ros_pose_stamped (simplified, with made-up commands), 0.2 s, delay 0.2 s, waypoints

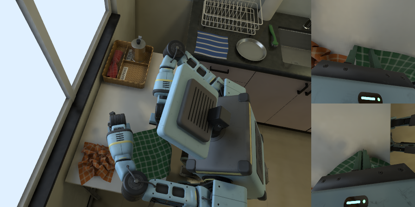R 362 -95 32, 1 -1 -100, -100 1 -1, 2. L 556 -1 13, 0 -1 -100, -90 -43 0, 34. Base. Camera 368 420 1183, 3 -50 -87, -98 -19 7
right_pose: {position: {x: 0.3615, y: -0.0948, z: 0.0317}, orientation: {x: -0.704, y: 0.710, z: -0.005, w: 0.000}}
right_gripper: {position: 0.0021}
left_pose: {position: {x: 0.5556, y: -0.0011, z: 0.0132}, orientation: {x: 0.845, y: -0.534, z: 0.003, w: 0.002}}
left_gripper: {position: 0.0344}
base: {forward: 0.0000, left: 0.0000, turn_left: 0.000}

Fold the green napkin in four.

right_pose: {position: {x: 0.3619, y: -0.0944, z: 0.0315}, orientation: {x: -0.709, y: 0.705, z: -0.007, w: -0.002}}
right_gripper: {position: 0.0033}
left_pose: {position: {x: 0.5535, y: -0.0019, z: 0.0112}, orientation: {x: 0.845, y: -0.535, z: 0.002, w: 0.003}}
left_gripper: {position: 0.0244}
base: {forward: 0.0000, left: -0.0003, turn_left: 0.000}
